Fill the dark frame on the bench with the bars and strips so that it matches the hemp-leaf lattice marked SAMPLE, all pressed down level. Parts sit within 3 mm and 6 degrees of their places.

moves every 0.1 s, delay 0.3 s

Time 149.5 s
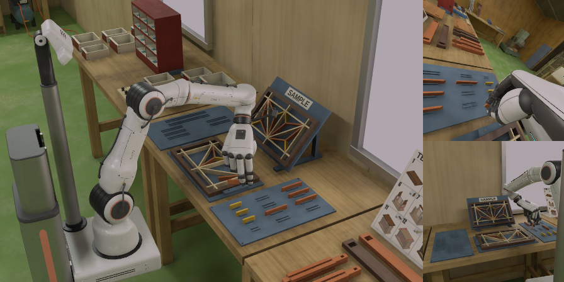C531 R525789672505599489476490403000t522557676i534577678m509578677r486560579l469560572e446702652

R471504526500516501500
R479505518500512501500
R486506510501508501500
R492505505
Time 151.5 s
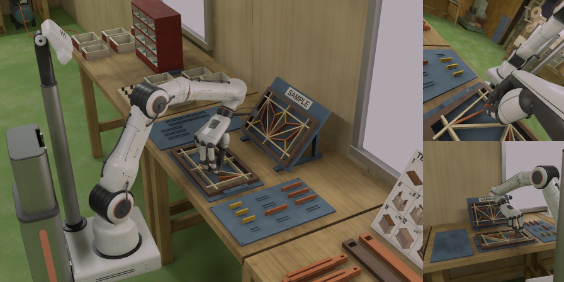C531 R499794695500599487433490426000t522557676i534577678m509578677r486560579l469560572e447706661

R499509500498500503500
R499509500498500501500
R498504501498500499500
R497501501
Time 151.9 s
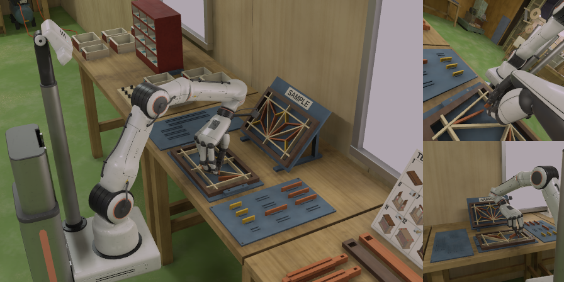C531 R499794695499599486433489426000t522557676i533578678m509578677r485561579l469560572e448707662

R496501502501500501500
R495500502
R495500502502500502500
R498503500503500503500
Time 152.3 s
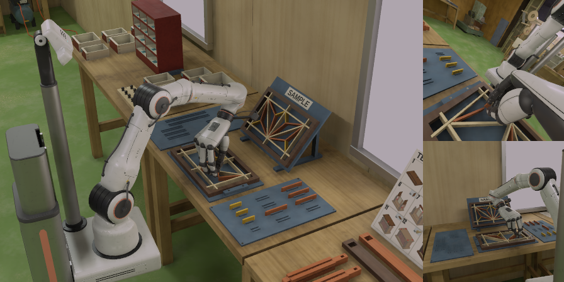C531 R499797696499599483433487427000t522557676i533578678m509578677r485561579l469560572e449709664

R501505498504500504500
R501506498504500504500
R501506498503499503500
hold
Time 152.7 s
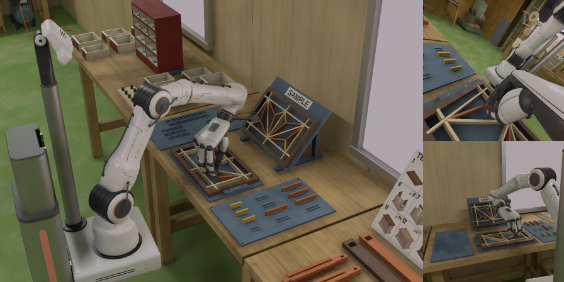C531 R497799697495599487434487426000t522557676i533578678m509578677r485561579l469560572e449709664

R500500498
hold
hold
Rt503522492i498486495m499490495
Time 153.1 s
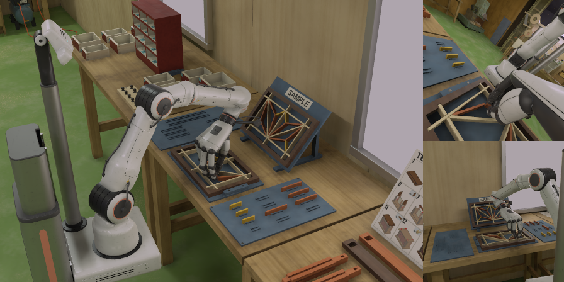C531 R497801697491599490435487425000t522557676i533578678m509578677r485561579l469560572e451709664

Rt501508498i499495499m500496499
Rt500499500i500501500m500501500
Rt500499500i499502500
Rt500499499i500502499m500502499
Rt500499500i500502500m500503500
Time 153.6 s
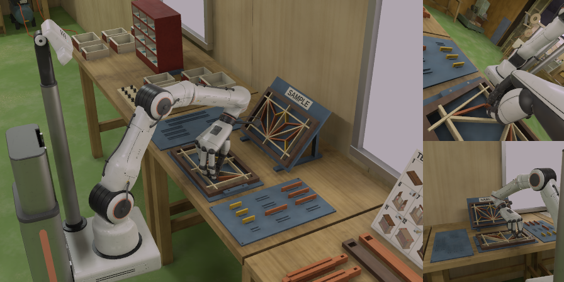C531 R497801697491599490435487425001t522555677i534578679m509578678r485561579l469560572e451709664

Rt500497500i500504500m500505500
Rt500497500
Rm500505501
Rr501500500l499500500
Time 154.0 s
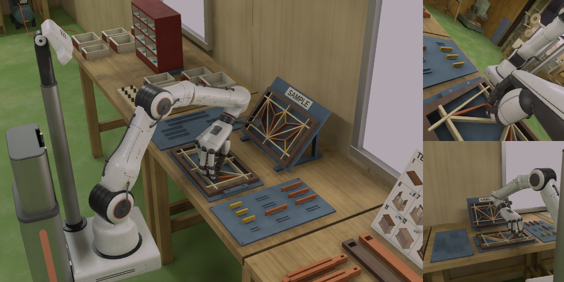C531 R497801697491599490435487425006t522553677i533581678m509580677r485561579l469560572e451709664

Rm500505502
R499499499
R499497499m500505502
R499490499m501505502r499500500l501500500
R499483496500499500500m501506502
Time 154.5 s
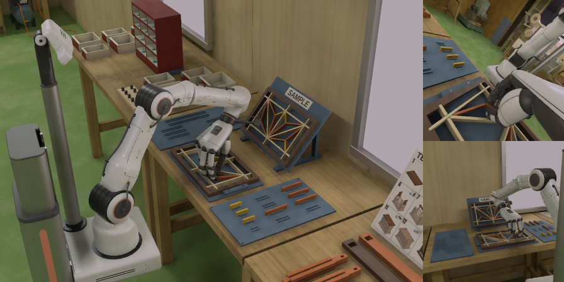C531 R498801697491599490435487425010t522551676i533584679m509582676r486561579l468560572e451709664

R505481487500494500500m500500501r499499502l502498503
R511482474500487500500m499497500r500495505l501499503
R517487460501479500500t500499500r500498508l501497507
R522491450501473499500m500498499r500499505l501499504
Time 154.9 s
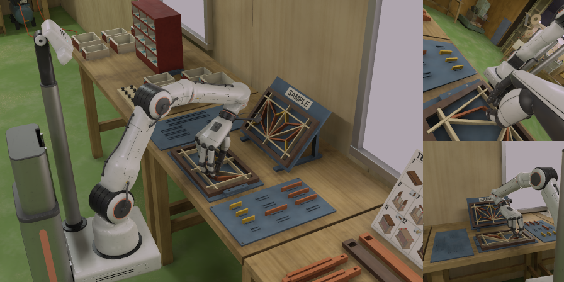C531 R498796696491599490436487424013t522551676i533584679m510587678r486561579l468560572e450708663

R524494446500472499500r500500504l502497505
R526496444499471499500r500500503l501498504
R525498446499471499500i501499499r500500503l501498504
R524499445499470499500r500500503
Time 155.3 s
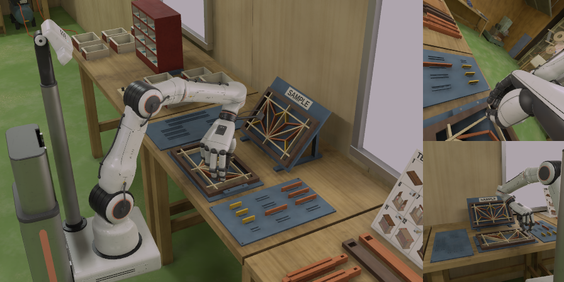C531 R506791678495599490465489407012t522550676i533584679m509583678r486558587l469557578e443702654

R524500445500471498500r500500503l500500502
R524501447500472498500r500500503l500501502
R521502454499475498500
R515504465499481498500
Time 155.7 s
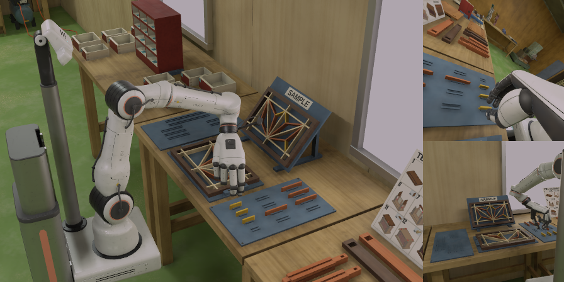C531 R517791657499599490503490401012t522550676i534583678m509583678r486557591l470554583e432695641

R510505476499487498500
R506505485499492498500
R504504492499496498500
R502504496
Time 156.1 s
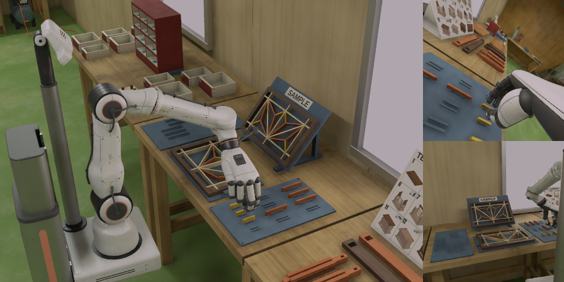C531 R526793636503600491541491409012t522550676i534583678m509583678r486557594l470555585e420693631

hold
R500501499500500500500
hold
hold
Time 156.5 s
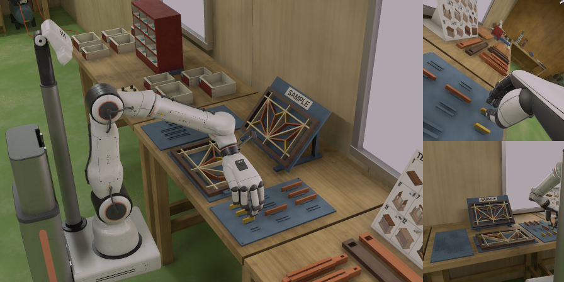C531 R528794633505599491546490412012t522550676i534583678m509583678r486557594l470555585e418693630

hold
hold
R499500500
R499500501
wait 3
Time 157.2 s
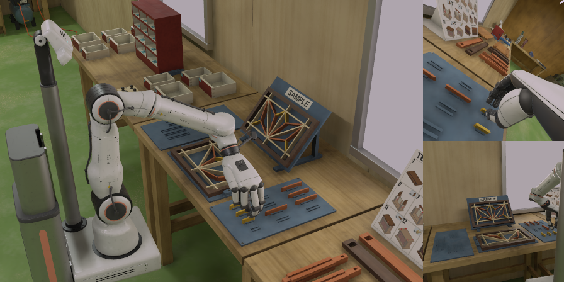C531 R528795633505599491546490412012t522550676i534583678m509583678r486557594l470555585e418693630

R500505500
R500510500
R500513500
R500512500
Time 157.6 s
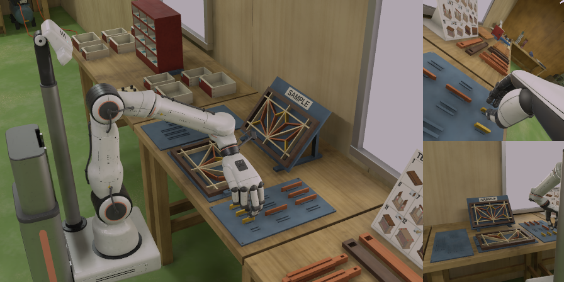C531 R528795633505599491546490412012t522550676i534583678m509583678r486557594l470555585e418693630

R499509500
R499505499
R500503499
hold
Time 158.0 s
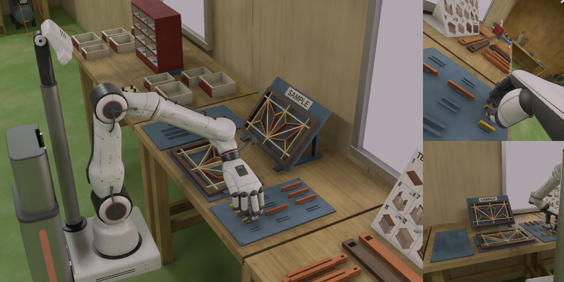C531 R528801633505599491546490412012t522550676i534583678m509583678r486557594l470555585e421693631

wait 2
R499500500t500504500i500496500m500495500
hold
Rt500504500i500496500m500495500
Rt500504500i499496500m500499500
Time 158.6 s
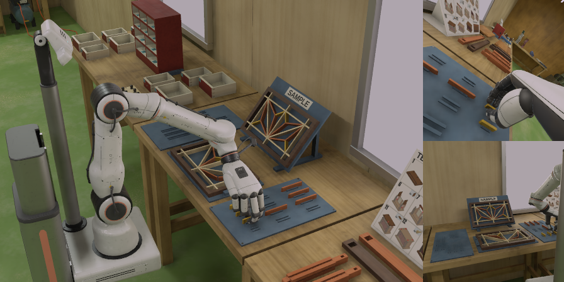C531 R528802633505599491546490412012t522550676i534583678m509583678r486557594l470555585e421693631

Rt500499500i499496500
Rt500505498i499498499m499496498
Rt501517494i498494497m499491496r500500497l501501497
Rt503528489i497489495m499486493r500500496l501501496
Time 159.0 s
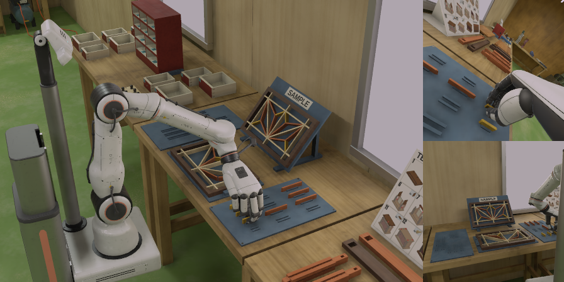C531 R528802633505599491546490412004t522553677i534579678m509579678r486557594l470555585e421693631

Rt503528488i497487494m499485492r500500496
Rt503527489i497486494m499484492r500500496l501501496
R500499500r500500496
R500497500r500501496l501501497
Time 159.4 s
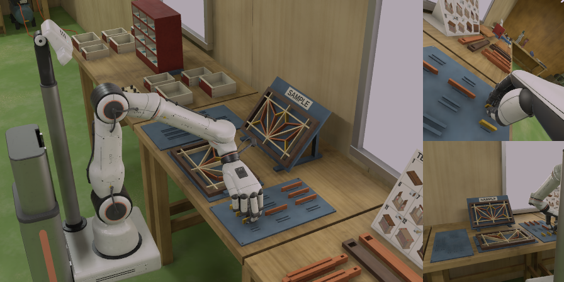C531 R528802633505599491546490412001t521556676i533578678m509579678r486557591l470556582e421693631

R500492500r500501496l500501497
R500485500
R496480506500497499500r500501496l500501497
R490478518501493499500
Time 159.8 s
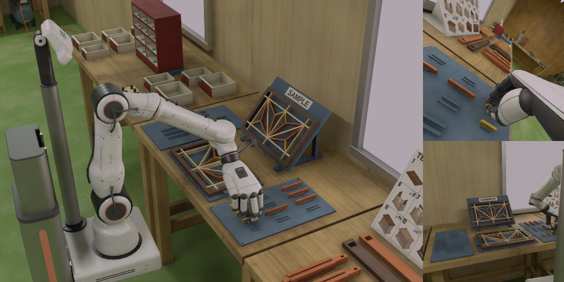C531 R528802633505599491546490412000t521557675i533578677m510579678r486557586l470557578e421693631

R482481533501487498500t503526489r499501497l500501497
R474488546502481497500
R470494555503478497500r499502498
R468497558504476498500
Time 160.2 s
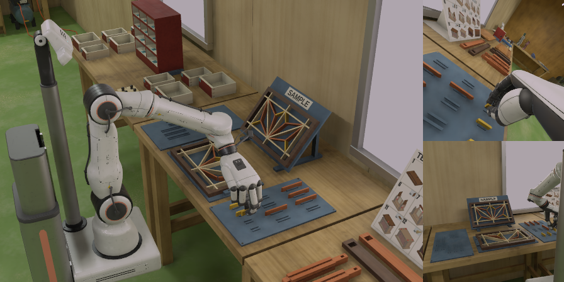C531 R526794637507599492550490414000t521557675i533578677m510578678r486559582l470558574e415693629

R469500558505476498500
R469502558505476499500
R472504553505478500500
R478505542505482500500
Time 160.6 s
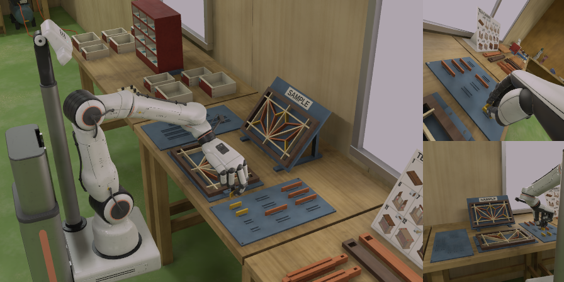C531 R515790660514599497573488433000t522557675i533578677m510578678r485560580l469559572e404694620

R484505531505487501500
R489506520504491501500
R493506512503494501500
R497505506
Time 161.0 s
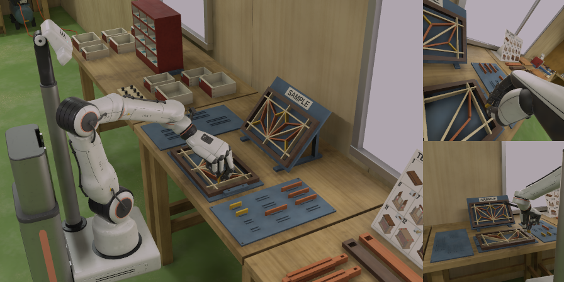C531 R504791681516599505589488456000t522557675i533578677m510578678r485560580l469559572e401695613

R500503502501499500500
R500502500
Rt502525490i498486495r500501499
hold
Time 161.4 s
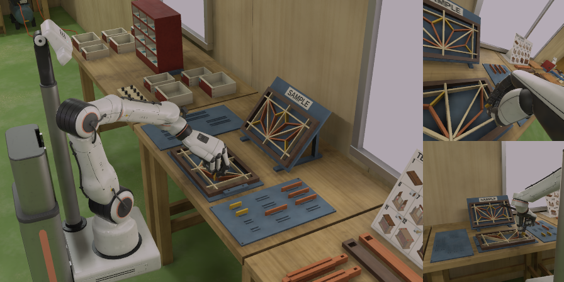C531 R500794689515598510594489467000t522557675i533578677m510578678r485560580l469559572e402695612

hold
hold
hold
hold
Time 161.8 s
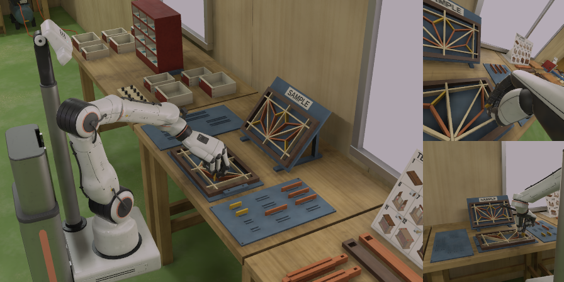C531 R499795690515598511594489467000t522557675i533578678m510578678r486561579l469559572e402695612

R500504499500500502500
R501508499501500503500
R501508499
R500504499
R499501498499500500500
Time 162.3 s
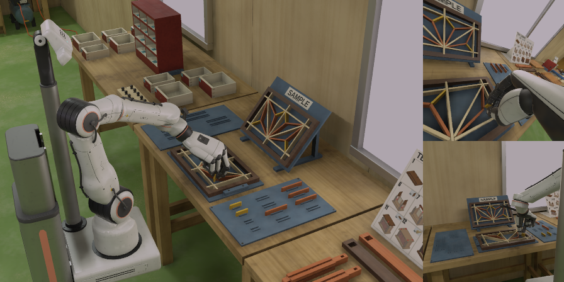C531 R499796689513599511594491467000t522557675i533578678m510578678r486561579l469559572e402695613

R499500497
R500500498498500500500
R500501498497500501500
R500502500495500502500
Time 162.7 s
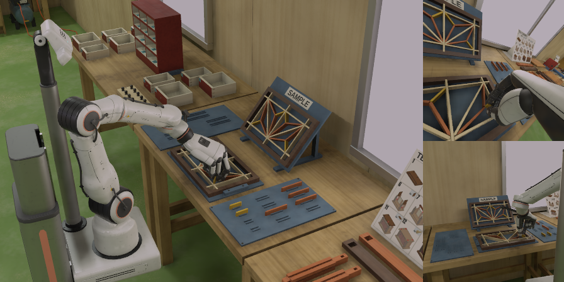C531 R499798689512599511594492467000t522557675i533578678m510578678r486561579l469559572e403694614

R500502501493500503500
R500503502492500502500
R500503502494500502500
hold
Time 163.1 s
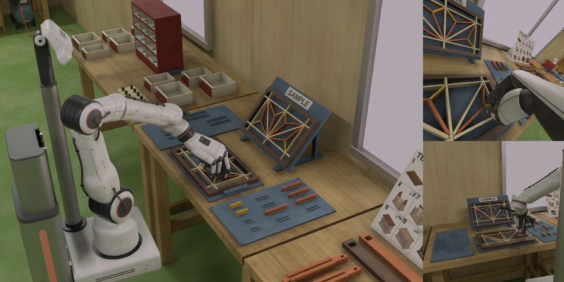C531 R499798689511599507594492468000t522557675i534578678m510578678r486561579l469559572e404694615

R500501499499500501500
hold
hold
Rt501519493i498490496m498488494
